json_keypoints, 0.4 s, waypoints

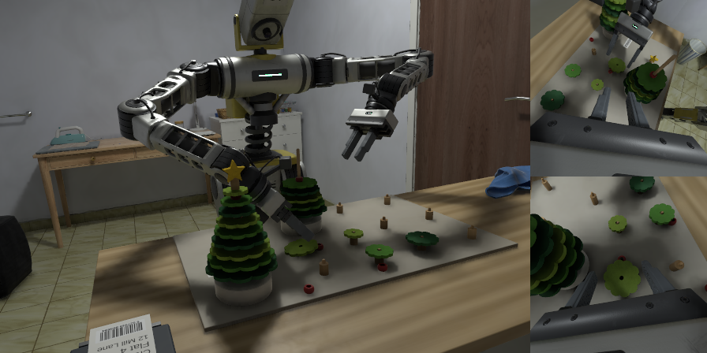R 514 -119 61, 10 66 -74, 99 -9 5, 79. L 462 57 196, 18 -68 -71, -97 -26 0, 29. Base. Camera 1219 -460 377, -91 34 -24, 37 93 -6
{"right": {"points": [502.7, -198.6, 150.3, 465.3, -114.9, 58.4, 563.4, -123.4, 63.7]}, "left": {"points": [439.7, 138.7, 280.6, 438.3, 50.6, 195.6, 485.2, 63.2, 195.7]}, "base": [0.0, 0.0, 0.000]}

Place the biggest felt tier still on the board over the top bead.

{"right": {"points": [503.6, -200.4, 118.3, 469.7, -115.5, 27.9, 561.8, -123.6, 33.2]}, "left": {"points": [439.7, 138.5, 280.6, 438.2, 50.3, 195.7, 485.1, 62.9, 195.7]}}
